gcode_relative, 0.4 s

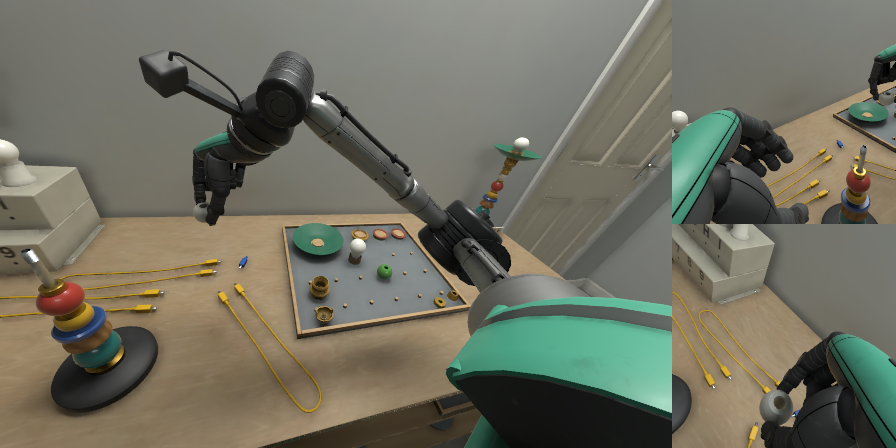R 522 -137 262, -1 28 -96, 100 3 0, 16, tips 15 25 124, 15 66 125, 7 45 62, -10 43 56, -22 42 51. L 563 209 326, -22 -57 -79, -73 63 -26, 39, tips 15 -20 124, 21 -74 125, 4 -74 125, -12 -75 122, -27 -77 109. Base. Head -41 24. Camera 172 -61 476, 58 -60 -55, -64 -76 15

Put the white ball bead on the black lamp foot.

T1 G91 G1 X1.9 Y93.7 Z11.4 A0.2 B-0.2 C-0.8 S0.3
T2 G91 G1 X0.0 Y0.0 Z0.0 A0.0 B0.0 C0.0 S39.1
